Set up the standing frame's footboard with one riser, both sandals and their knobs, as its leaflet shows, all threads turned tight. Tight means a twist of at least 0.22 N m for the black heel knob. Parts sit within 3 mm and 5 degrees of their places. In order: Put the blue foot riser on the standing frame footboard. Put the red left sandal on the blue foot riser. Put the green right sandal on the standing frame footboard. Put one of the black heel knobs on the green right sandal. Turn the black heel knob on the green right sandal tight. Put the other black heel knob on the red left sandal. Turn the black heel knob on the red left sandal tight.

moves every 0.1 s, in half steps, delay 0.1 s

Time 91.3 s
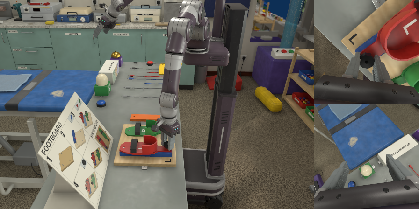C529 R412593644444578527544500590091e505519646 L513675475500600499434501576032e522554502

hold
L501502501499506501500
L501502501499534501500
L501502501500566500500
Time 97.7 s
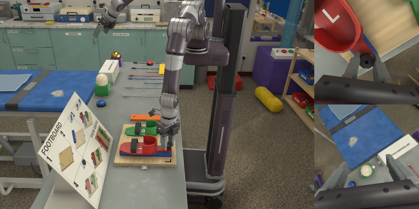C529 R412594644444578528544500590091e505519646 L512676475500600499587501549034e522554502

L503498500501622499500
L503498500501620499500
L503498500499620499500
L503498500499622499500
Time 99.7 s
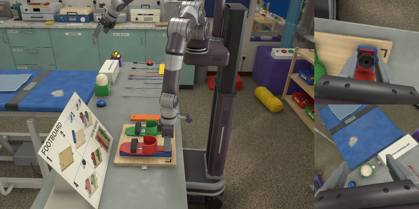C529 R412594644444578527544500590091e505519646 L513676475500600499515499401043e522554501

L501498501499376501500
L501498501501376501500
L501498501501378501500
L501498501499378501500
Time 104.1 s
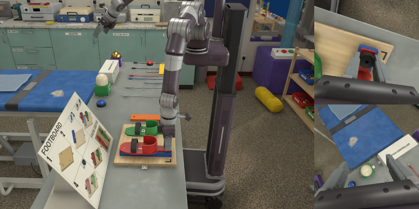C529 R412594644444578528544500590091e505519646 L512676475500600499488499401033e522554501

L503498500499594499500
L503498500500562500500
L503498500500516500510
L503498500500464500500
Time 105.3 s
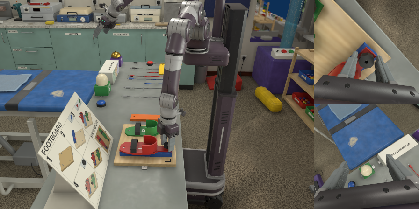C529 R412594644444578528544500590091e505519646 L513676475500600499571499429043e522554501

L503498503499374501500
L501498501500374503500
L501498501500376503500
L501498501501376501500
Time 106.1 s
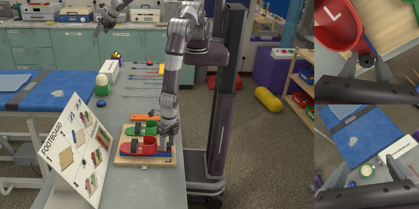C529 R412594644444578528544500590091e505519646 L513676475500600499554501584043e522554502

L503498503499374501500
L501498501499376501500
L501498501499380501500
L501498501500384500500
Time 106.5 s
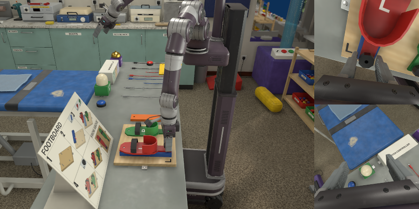C529 R412594644444578528544500590091e505519646 L513676475500600499478501598043e522554502

L503498503500404500500
L503498503499434501500
L501496501499464501500
hold
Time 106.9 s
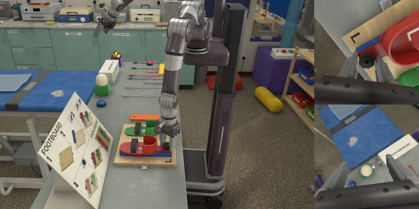C529 R412594644444578528544500590091e505519646 L513676475500600499420501560043e522554502

L501498501500498500500
hold
hold
L501498501500532500484
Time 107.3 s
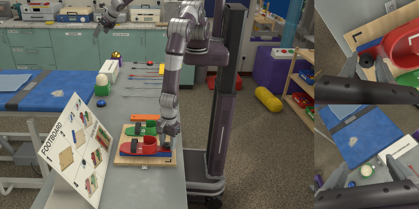C529 R412594644444578528544500590091e505519646 L513676475500600499418501557043e522554502

L503498503500568500500
L503498503500596500500
L503498503501612499500
L503498503501620499500
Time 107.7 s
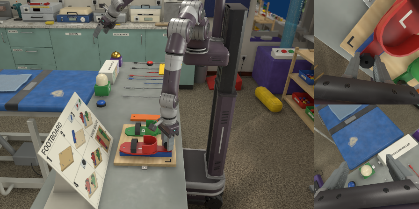C529 R412594644444578528544500590091e505519646 L512676475500600499467501594033e522554502

L503498503500622500500
L503498503500620500500
L503498503500622500500
L503498503501622499500
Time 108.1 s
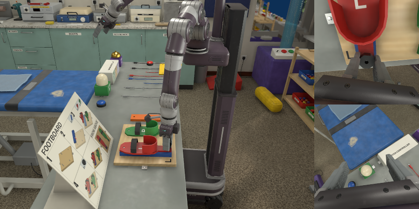C529 R412594644444578528544500590091e505519646 L512676475500600499541501591033e522554502

L503498503500622497500
L503498503500622497500
L501498501501622499500
L501498501501622499500
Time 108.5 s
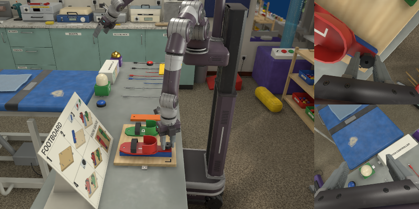C529 R412594644444578528544500590091e505519646 L512676475500600499599501517033e522554501

L503498500499620499500
L503498500499620499500
L503498500499622499500
L501498501500622497500
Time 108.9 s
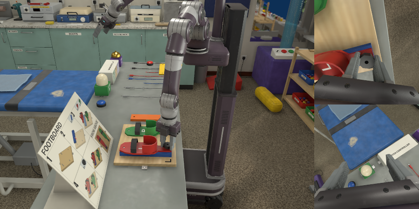C529 R412594644444578527544500590091e505519646 L513676475499600499577500436033e522554501

L501498501499622499500
L501498501499622499500
L501498501499622499500
L501498501499616499500
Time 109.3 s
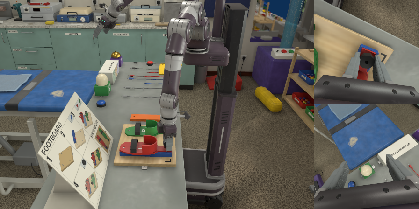C529 R412594644444578528544500590091e505519646 L513676475500600499500499400033e522554501

L501498501500606500500
L501498501500578500500
L501498501500544500510
L501498501500494500500
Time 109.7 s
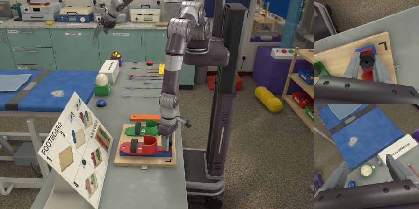C529 R412594644444578528544500590091e505519646 L513676475500600499448499415033e522554501

L501498501500448500500
L503498503499412501500
L503496503499396501500
L503496500500388500500
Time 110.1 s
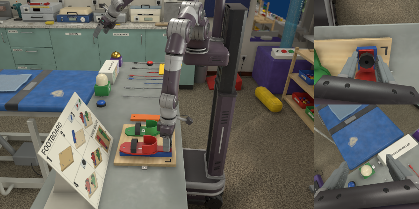C529 R412594644444578528544500590091e505519646 L512676475500600498496498400043e522554501

L501498501501386501500
L501500501500386503500
L501498501499388501500
L501496501500388500500
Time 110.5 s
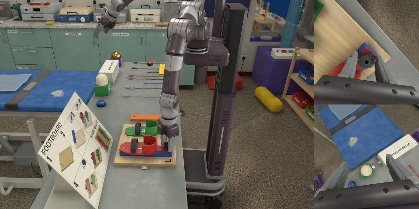C529 R412594644444578528544500590091e505519646 L513676475500600499562499422043e522554501

L503496503500388500500
L503498503499388501500
L501498501499386501500
L501498501500386503500
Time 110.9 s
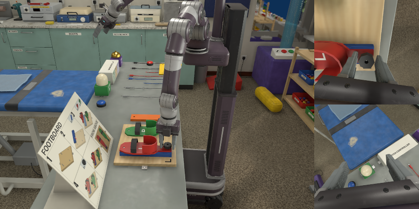C529 R412594644444578528544500590091e505519646 L513676475500600498600500501043e522554502

L501498501500386503500
L501498501500388500500
L501498501500388500500
L501498501499388501500
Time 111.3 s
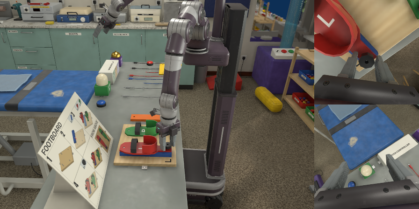C529 R412594644444578528544500590091e505519646 L512676475500600499568500573043e522554502

L503498503499388501500
L501498501499392501500
L501498501499400501500
L501498501500426500500
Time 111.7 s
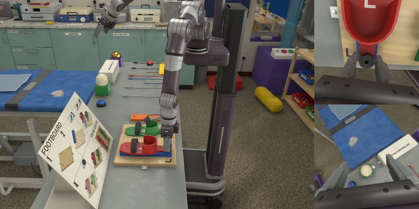C529 R412594644444578528544500590091e505519646 L512676475500600499498501600043e522554502

L503496503501456501500
L503498503500480500500
hold
L501498501
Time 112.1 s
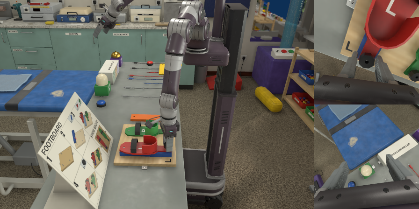C529 R412594644444578528544500590091e505519646 L513676475501600499477501597043e522554502

hold
L501498501499506501485
L501498501500532500500
L503498503500564500500
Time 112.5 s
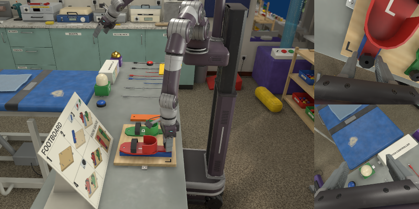C529 R412594644444578528544500590091e505519646 L513676475500600499486501599033e522554502

L501498501500594500500
L501498501500612500500
L501498501500620500500
L501498501501622499500
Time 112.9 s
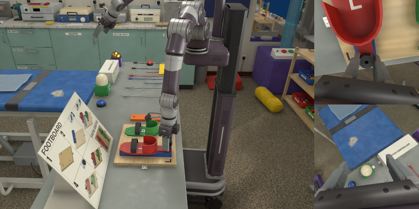C529 R412594644444578528544500590091e505519646 L513676475500600499557501582033e522554502

L501498501501622499500
L501498501500622497500
L501498501499622499500
L501498501501622499500
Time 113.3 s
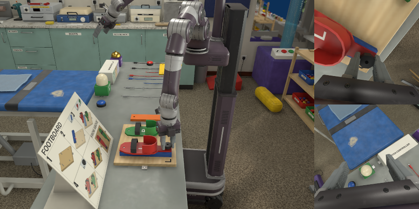C529 R412594644444578528544500590091e505519646 L513676475500600499600500509033e522554501

L501498501501622499500
L501498501499622499500
L501498501499622499500
L501498501499620499500
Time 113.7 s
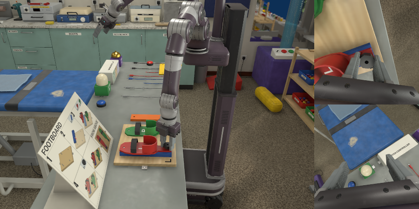C529 R412594644444578528544500590091e505519646 L512676475500600499578500438033e522554501

L501498501499620499500
L503498500500622500500
L503498500500622500500
L501498501499622499500
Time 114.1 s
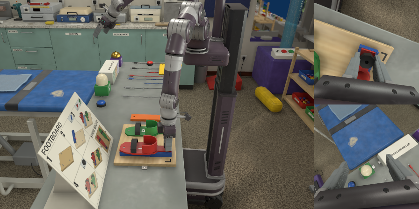C529 R412594644444578528544500590091e505519646 L512676475500600499503499400033e522554501

L501498501499622499500
L501498501500620500500
L501498501500616500500
L503498500499606499500
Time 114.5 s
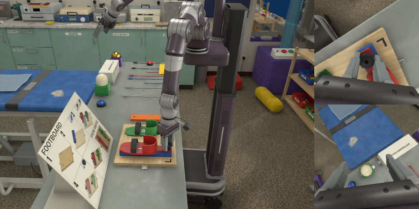C529 R412594644444578528544500590091e505519646 L512676475500600499420499440033e522554501

L503498500499580499500
L501498501500544500510
L501496501500492500500
L501496501500446500500
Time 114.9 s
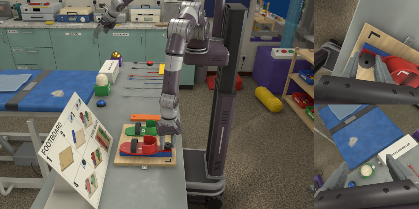C529 R412594644444578528544500590091e505519646 L512676475500600499405499469043e522554501

L503498503500410500500
L503498503500392500500
L501498501500386500500
L501496501499384501500
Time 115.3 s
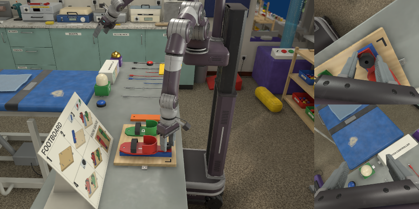C529 R412594644444578528544500590091e505519646 L513676475500600499440499420043e522554501

L501496501499384501500
L501498501500384500500
L501498501501384501500
L501498501500384503500
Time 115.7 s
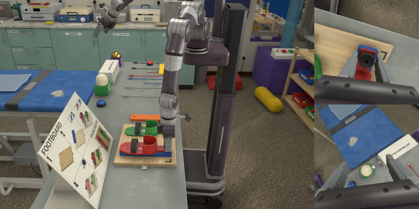C529 R412594644444578528544500590091e505519646 L512676475500600499528499404043e522554501

L501498501499384501500
L503498503500384500500
L503498503500384500500
L501498501499384501500
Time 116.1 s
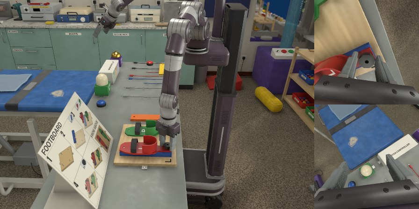C529 R412594644444578528544500590091e505519646 L512676475500600499590499456043e522554501

L501498501499388501500
L501496501500398503500
L501496501501424501500
L501498501500454500500
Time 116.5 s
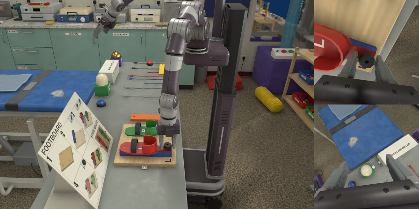C529 R412594644444578528544500590091e505519646 L512676475500600499597500525043e522554501

L501498501500480500500
L503498503
hold
hold
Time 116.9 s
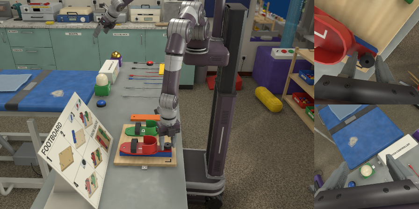C529 R412594644444578528544500590091e505519646 L512676475500600499594500534043e522554501

L501498501500502500485
L501498501500508500500
L501498501499530501500
L501498501500558500500
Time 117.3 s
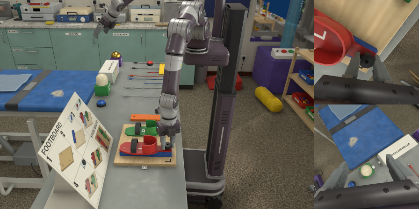C529 R412594644444578528544500590091e505519646 L513676475500600499597500525033e522554501

L501498501500588500500
L501498501500610500500
L501498501499622499500
L501498501499622499500
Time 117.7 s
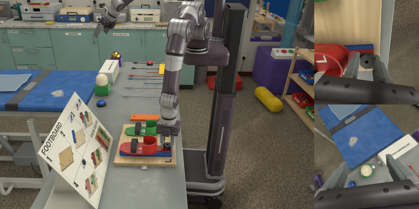C529 R412594644444578528544500590091e505519646 L512676475500600499589500454033e522554501

L501498501499614499500
L501498501499600499500
L501498501499584499500
L501498501499570499500
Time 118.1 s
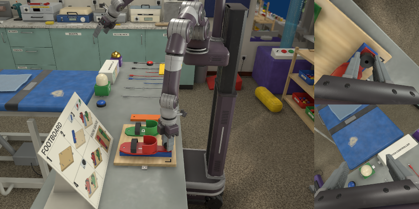C529 R412594644444578528544500590091e505519646 L512676475500600499536499407033e522554501

L501498501499556499500
L501498501499544499500
L501498501499534499500
L501498501500526500500
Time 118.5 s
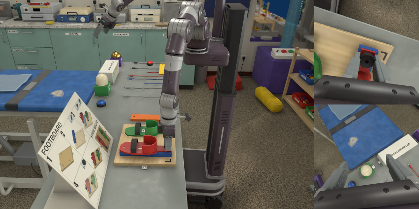C529 R412594644444578528544500590091e505519646 L512676475500600499504499400033e522554501

L501498501500516500500
hold
hold
L503498500500502500511
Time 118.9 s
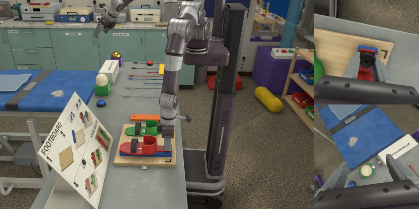C529 R412594644444578528544500590091e505519646 L512676475500600499498499400033e522554501

L503494500500500500500
L501482501
L503466503
L503446503
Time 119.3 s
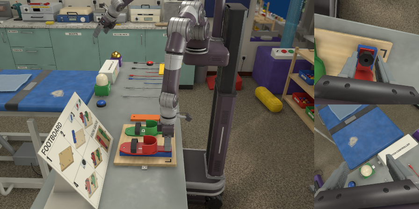C529 R412594644444578528544500590091e505519646 L512673475500600499498499400044e522551502

L506430506500498500510
L519426526501498493500
L536430549503498486516
L555438572505502474500
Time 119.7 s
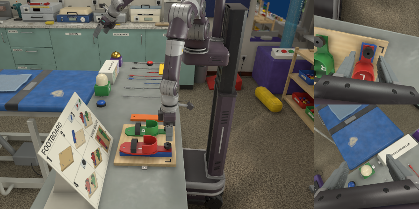C529 R412594644444578528544500590091e505519646 L516659480504600499499499400070e524538507

L573448586506506464521
L592460580503514453500
L606470554500522445503
L596484495493532446500
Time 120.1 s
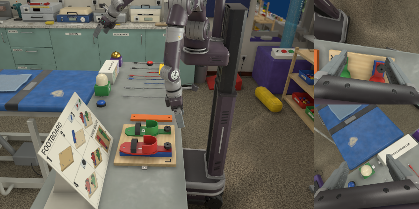C529 R412594644444578528544500590091e505519646 L533650495533594499490503401094e523530516

L576498440488538452500
L553508418486540462500
L534512424487536473500
L520510444490528482500
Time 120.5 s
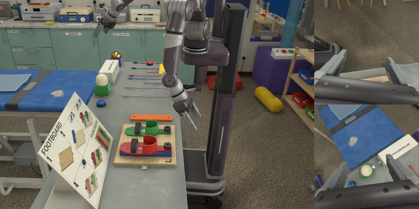C529 R412594644444578528544500590091e505519646 L545652481554582480465501406094e523539514

L512508464493518487500
L507504481496510493500
hold
hold
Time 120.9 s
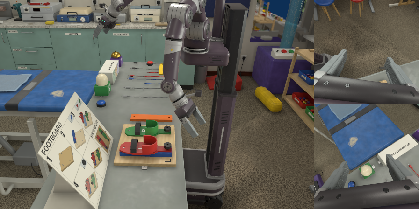C529 R412594644444578527544500590091e505519646 L546653476557578473457500410094e522543513

hold
hold
L503498503
hold
L504498504
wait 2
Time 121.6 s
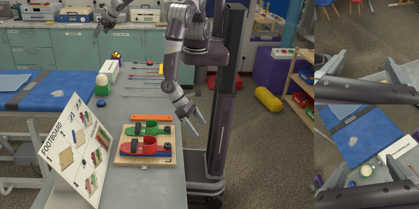C529 R412594644444578528544500590091e505519646 L546653476557578473457500410094e522543513

L501498501
hold
hold
hold
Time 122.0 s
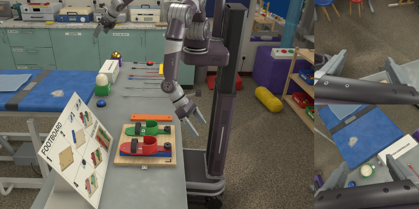C529 R412594644444578528544500590091e505519646 L546653476557578473457500410094e522543513

hold
hold
hold
hold
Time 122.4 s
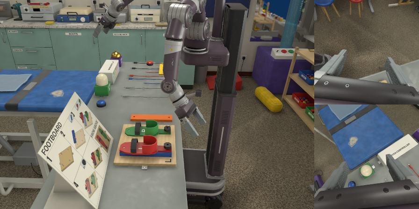C529 R412594644444578528544500590091e505519646 L546653476557578473457500410094e522543513

done
